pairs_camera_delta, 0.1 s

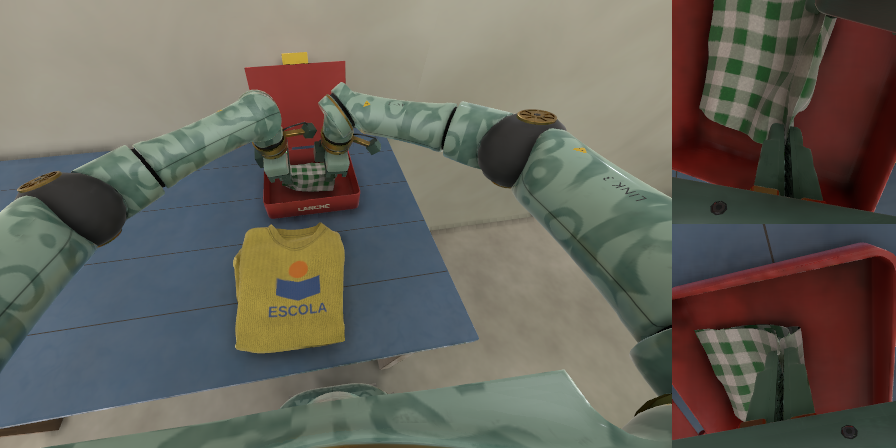R -18 -128 644, -14 40 91, 14 91 -38, 3. L -125 -120 634, 7 36 93, 15 92 -37, 3. Base. Head -7 54. Camera 509, 0 -58 -81

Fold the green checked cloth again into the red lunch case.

R: position x=+1 y=+9 z=+2 rotation rx=-1.5 ry=+0.4 rz=-0.3 grip=-3 | L: position x=+1 y=+9 z=+2 rotation rx=-1.4 ry=-0.2 rz=-0.1 grip=-3 | head pan=+0.1 tilt=-0.2
